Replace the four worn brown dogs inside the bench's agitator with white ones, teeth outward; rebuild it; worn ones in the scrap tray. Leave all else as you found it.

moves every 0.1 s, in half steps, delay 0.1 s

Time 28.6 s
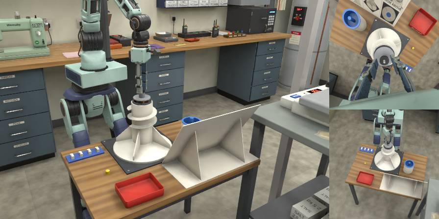C524 R476606554500600500462500407046e422482596

R500500500499610498500
R500500500499610498500
R500500500502612499500
R500500500502610499500
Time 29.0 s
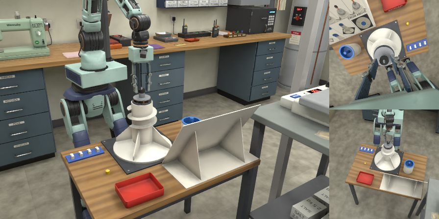C524 R476606554500600500406500466046e424481599

R500500500500608500500
R500500500500610500500
R500500500499610498500
R500500500499610498500
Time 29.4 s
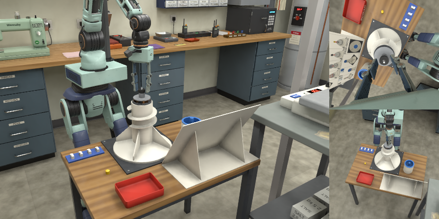C524 R476606553500600500412500547046e425481600

R500500500500610500500
R500500500500610500500
R500500500500612500500
R500500500500610500500
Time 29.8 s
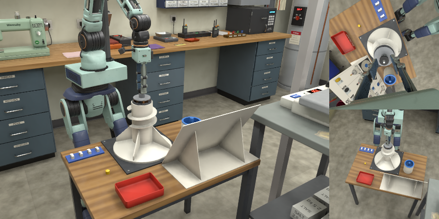C524 R476606554500600500475500597046e427481602

R500500500499606498500
R500500500499590498500
R500498500500564500500
R500500500500534500500
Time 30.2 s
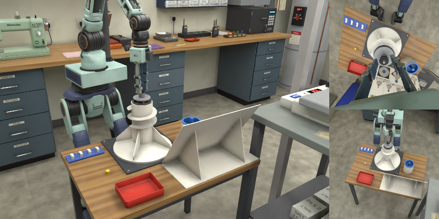C524 R476606554500600500546500589046e428481603

hold
hold
R500498500500498500460
R500500500500500500460
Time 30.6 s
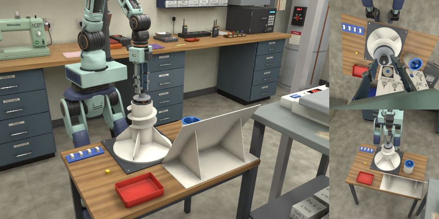C524 R476606554500600500553500585046e429481604

R500500500500500500460
R500500500500500500463
hold
hold
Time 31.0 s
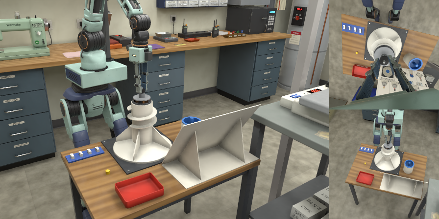C524 R476606554500600500553500585030e429481604

hold
R500500500500480500500
R500500500500450500500
R500500500500422500500
